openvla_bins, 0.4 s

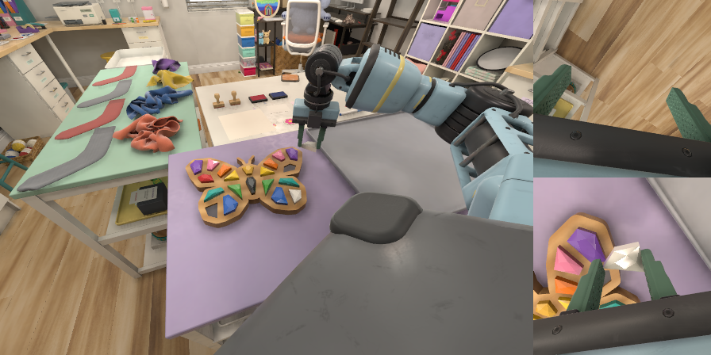R 126 -102 586, 0 69 72, 98 14 -14, 43. L -433 178 29, 0 70 72, -73 49 -47, 110. Base. Head -43 46. Camera 431, 0 -70 -72

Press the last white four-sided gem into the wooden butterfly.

84 153 104 129 59 56 81 128 128 128 128 128 128 255 128 128 128 128 128
